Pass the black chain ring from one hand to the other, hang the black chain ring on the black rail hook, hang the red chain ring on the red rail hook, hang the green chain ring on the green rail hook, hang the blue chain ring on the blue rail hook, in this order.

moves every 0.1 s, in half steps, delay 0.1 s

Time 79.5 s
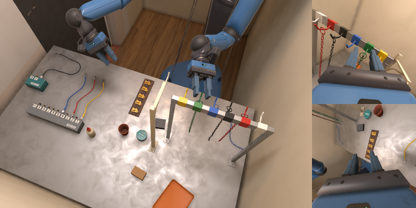C562 R448711415554577465417554490036e473669492 L539675351495502400404472504036e591713459

hold
hold
hold
hold
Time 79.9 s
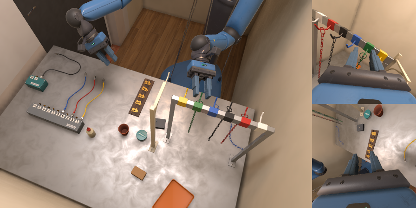C562 R448711415554577465417554490036e473669492 L539675351495502400404472504036e591713459

hold
hold
hold
hold
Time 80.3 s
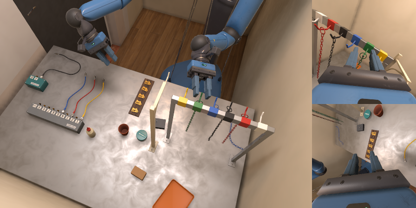C562 R448711415554577465417554490036e473669492 L539675351495502400404472504036e591713459

hold
hold
hold
hold
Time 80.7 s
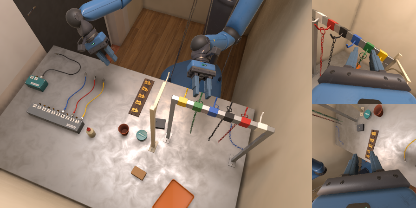C562 R448711415554577465417554490036e473669492 L539675351495502400404472504036e591713459

hold
hold
hold
hold
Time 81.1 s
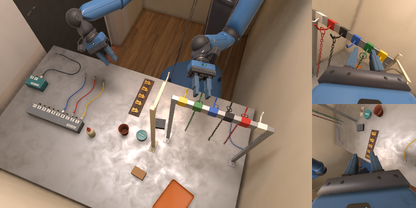C562 R448711415554577465417554490036e473669492 L539675351495502400404472504036e591713459

hold
hold
hold
hold
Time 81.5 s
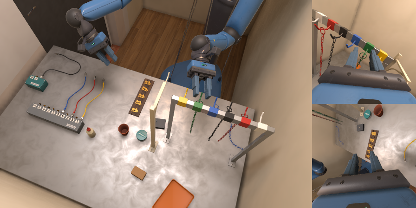C562 R448711415554577465417554490036e473669492 L539675351495502400404472504036e591713459

hold
hold
hold
hold
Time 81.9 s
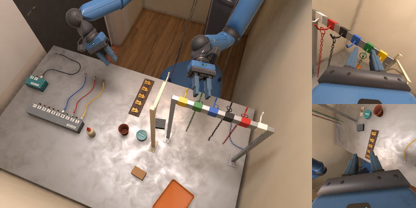C562 R448711415554577465417554490036e473669492 L539675351495502400404472504036e591713459

hold
L502500521
L503500545
L505504570504500499500
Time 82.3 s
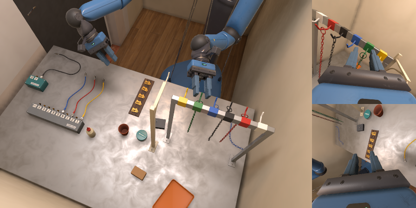C562 R448711415554577465417554490036e473669492 L539676353495502400404472504036e592713460

L509512587509500498500
L521536590517498495500
L531564579525496495500
L538584565530496494500
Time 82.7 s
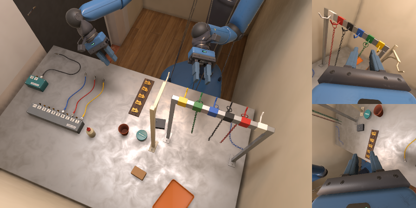C562 R448711415554576465417554490036e473669492 L542680370496510401404474501036e599716470

L545594554532494492500
L548598548534490490500
L548598548537490489500
L546598546536490491500
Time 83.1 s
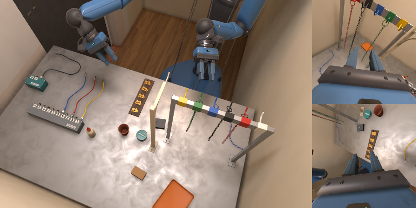C562 R448711415554577465417554490036e473669492 L552699383502533406402480491036e609717478

L546600544534490492500
L547602542534490494500
L547602540535490499500
L546600535533492498500
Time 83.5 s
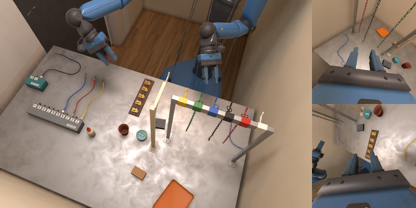C562 R448711415554576465417554490036e473669492 L562722393511556418402490480036e617717484

L544600535533494498500
L541602532531496500500
L538602526527496499500
L533596517520498500500
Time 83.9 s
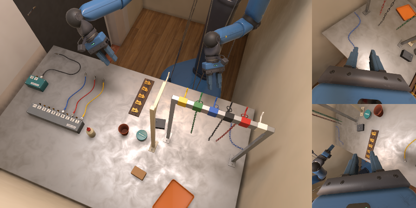C562 R448711415554577465417554490036e473669492 L572744400515574435404497474036e623716489

L527586509516500501500
L518564503510500500500
L510540500
L504518499502500500500
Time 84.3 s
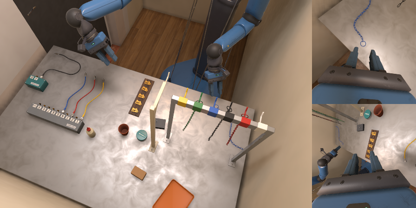C562 R448711415554577465417554490036e473669492 L578763403516582444404500473036e624715493

L502504500
hold
hold
hold
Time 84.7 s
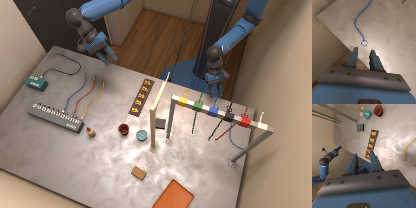C562 R448711415554577465417554490036e473669492 L578766402516582445404500473036e624715493

L500500500
hold
hold
hold
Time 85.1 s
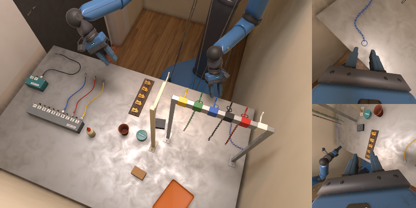C562 R448711415554577465417554490036e473669492 L578766402516582445404500473036e624715493

hold
hold
hold
hold
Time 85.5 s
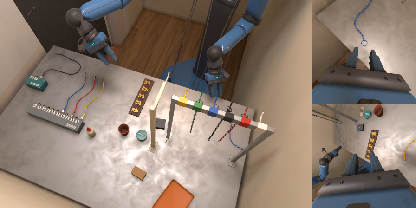C562 R448711415554577465417554490036e473669492 L578766402516582445404500473036e624715493

hold
hold
hold
hold
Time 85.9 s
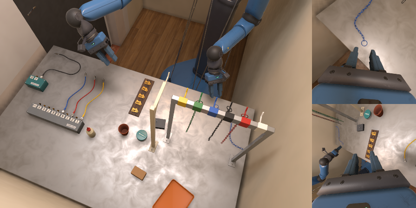C562 R448711415554577465417554490036e473669492 L578766402516582445404500473036e624715493

hold
hold
hold
hold
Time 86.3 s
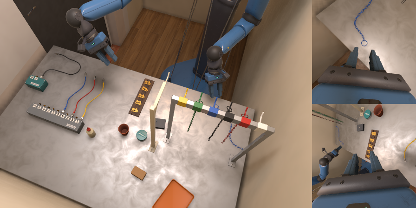C562 R448711415554577465417554490036e473669492 L578766402516582445404500473036e624715493

hold
hold
hold
hold
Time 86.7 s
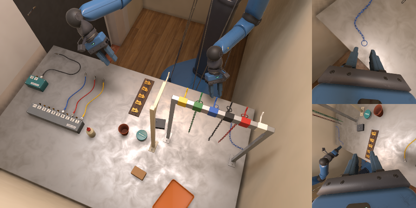C562 R448711415554577465417554490036e473669492 L578766402516582445404500473036e624715493

hold
hold
hold
hold
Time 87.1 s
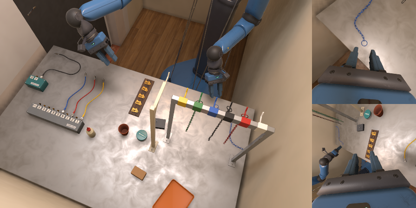C562 R448711415554577465417554490036e473669492 L578766402516582445404500473036e624715493

hold
hold
hold
hold
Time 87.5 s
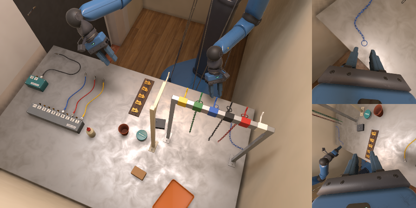C562 R448711415554577465417554490036e473669492 L578766402516582445404500473036e624715493

hold
hold
hold
hold
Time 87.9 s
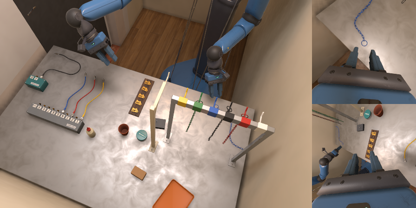C562 R448711415554577465417554490036e473669492 L578766402516582445404500473036e624715493

hold
hold
hold
hold
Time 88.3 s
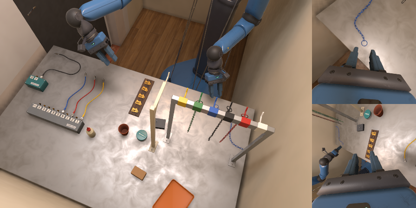C562 R448711415554577465417554490036e473669492 L578766402516582445404500473036e624715493

L502500498
L504506489
L507512475
L512518460
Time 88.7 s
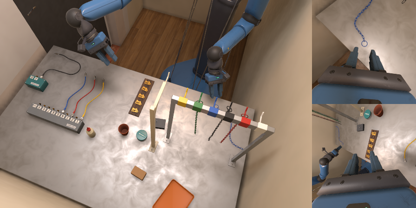C562 R448711415554577465417554490036e473669492 L579766401516582445404500473036e623716493

L513524452498498500500
L512524460
L509520473
L505518487
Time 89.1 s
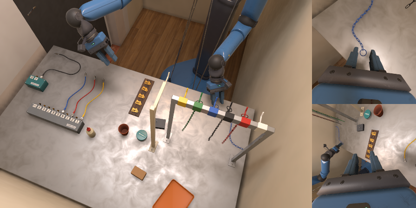C562 R448711415554577465417554490036e473670492 L581771392516582445404500472036e618717489

L501516494
L502516498
L502514498
L500508498
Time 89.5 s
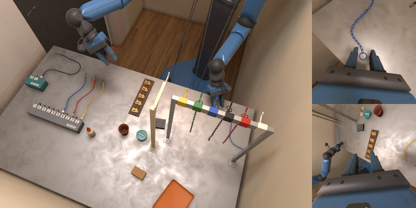C562 R448711415554577465417554490036e473669492 L582775390516582445404500472036e617717488

hold
L500502500500500500496
hold
hold
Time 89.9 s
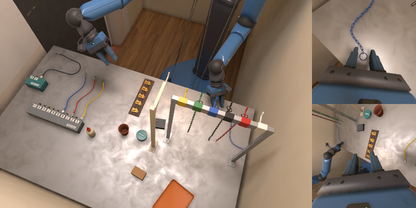C562 R448711415554576465417554490036e473669492 L582776390516582445404500472035e617717488

hold
L502502500500500500496
hold
L502502500500500500496
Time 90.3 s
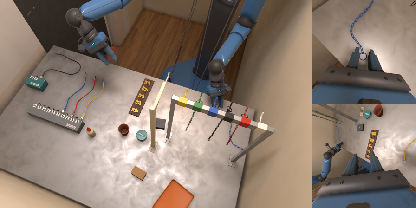C562 R448711415554576465417554490036e473669492 L582776390516582444404500472027e617717488

hold
L500502500502500500496
hold
L500502500500500500496
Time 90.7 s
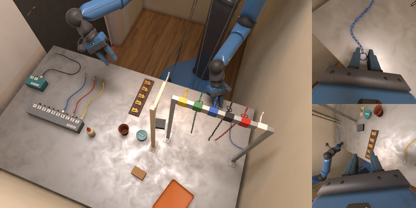C562 R448711415554576465417554490036e473669492 L582776390516582445404500472024e617717488

L500502500500500500505
hold
hold
hold
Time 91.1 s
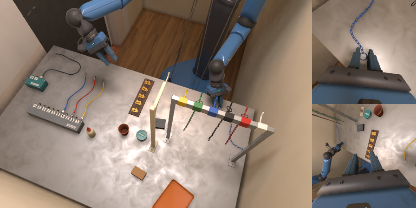C562 R448711415554576465417554490036e473669492 L582776390516582445404500472024e617717488

hold
hold
hold
hold
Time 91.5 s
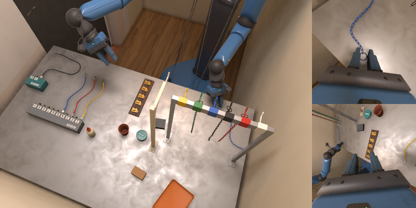C562 R448711415554576465417554490036e473669492 L582776390516582445404500472024e617717488

hold
hold
hold
hold
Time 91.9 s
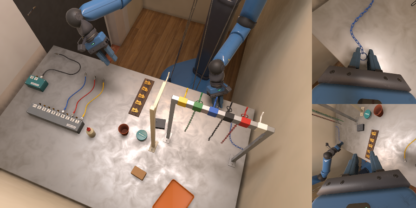C562 R448711415554576465417554490036e473669492 L582776390516582445404500472024e617717488

hold
L500486500
L500468500
L500448498498500502500
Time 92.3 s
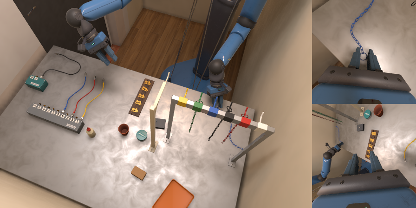C562 R448711415554577465417554490036e473670492 L582775390516582445404500472024e617717488

L498430498493498503500
L493412495491498504500
L486402489486498508500
L481398484482496511500
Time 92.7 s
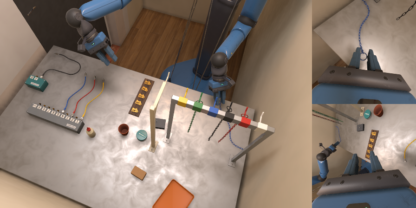C562 R448711415554576465417554490036e473669492 L581760389514580442404497471024e618717489

L477396481479494514500
L474396479479492516500
L474398479477490516500
L474398479477488516500
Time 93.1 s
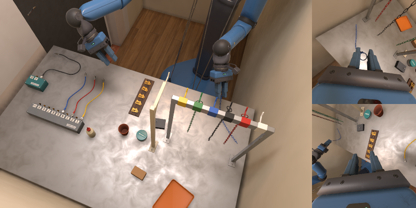C562 R448711415554576465417554490036e473669492 L576737385509572431407482469024e617717487

L472398476477488514500
L472398476479490514500
L470400476481492515500
L468402475481496515500
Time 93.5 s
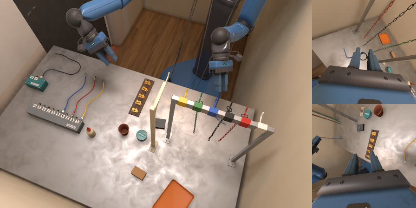C562 R448711415554577465417554490036e473669492 L570714380508560420413466466024e612717480

L468400475481498515500
L468400473483498515500
L469402472483498515500
L468406465483498513500
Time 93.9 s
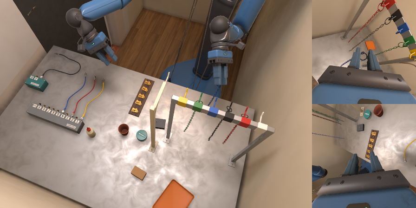C562 R448711415554577465417554490036e473669492 L563692375504549413418451469024e602716469

L469414461488498512500
L473430460490500508500
L477448463493500505500
L483466470
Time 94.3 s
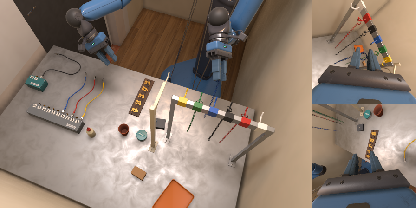C562 R448711415554577465417554490036e473669492 L556674367501541409423442473024e590712457

L491478482498500502500
L497488493
L500496498
hold
